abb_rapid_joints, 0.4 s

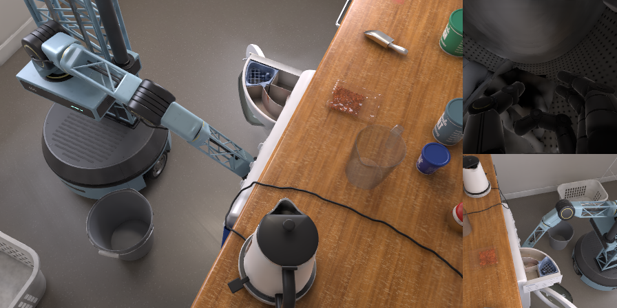R joints -78 79 22 64 30 -32 20, 132 1055 443, 23 85 -47, 91 -2 41, 60, tips 0 -43 176, 30 41 178, 0 41 178, -30 -25 119. Torso joints 197. Camera 735 1042 1884, -46 -22 -86, -44 90 1
MoveAbsJ [-77.7,79.4,22.2,64.2,30.4,-32.3,19.5], vmax, fine, tool0;
g_MoveTo 60.2;
Set_thumb [0.0,-42.7,176.2];
Set_index [30.3,40.8,178.3];
Set_middle [0.0,40.8,178.3];
Set_ring [-30.3,-25.1,119.1];
Set_torso [196.7];

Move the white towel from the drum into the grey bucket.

MoveAbsJ [-78.2,79.9,21.4,62.9,33.6,-30.1,17.4], vmax, fine, tool0;
g_MoveTo 60.0;
Set_thumb [0.0,-42.3,176.2];
Set_index [30.3,41.4,178.8];
Set_middle [0.0,41.4,178.8];
Set_ring [-30.3,-25.0,119.1];
